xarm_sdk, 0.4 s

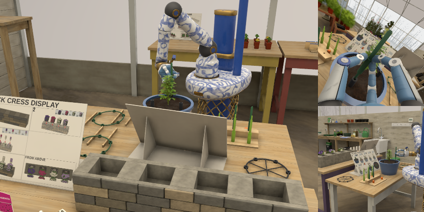R 456 -13 263, 69 72 1, 72 -69 2, 10, tips 0 -18 147, 8 7 144, -7 8 144. Base. Camera 1803 856 769, -76 -53 -39, -57 82 0
arm.set_servo_cartesian([455.8, -13.3, 262.7, 63.9, -88.6, 162.3])
arm.set_gripper_position(62)
arm.move_thumb(0.0, -18.2, 147.3)
arm.move_index(8.5, 6.7, 144.3)
arm.move_middle(-6.9, 8.1, 143.9)
base.move(0.0, 0.0, 0.0)

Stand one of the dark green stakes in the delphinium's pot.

arm.set_servo_cartesian([457.6, -14.4, 262.5, 62.2, -88.6, 164.0])
arm.set_gripper_position(0)
arm.move_thumb(0.0, -11.8, 144.4)
arm.move_index(9.2, 4.5, 144.1)
arm.move_middle(-6.8, 4.2, 143.3)
